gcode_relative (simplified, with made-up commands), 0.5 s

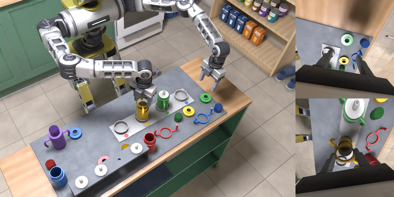R 503 -15 143, -1 -1 -100, 92 38 -1, 59. L 586 311 136, 1 -11 -99, 100 1 0, 72. Base. Camera 1141 -494 1185, -48 38 -79, 58 81 4

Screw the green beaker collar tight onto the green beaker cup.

T1 G91 G1 X-0.3 Y-0.4 Z-4.7 A0.0 B0.0 C0.0 S48.5
T2 G91 G1 X4.0 Y12.2 Z-73.6 A5.3 B0.3 C6.1 S72.2
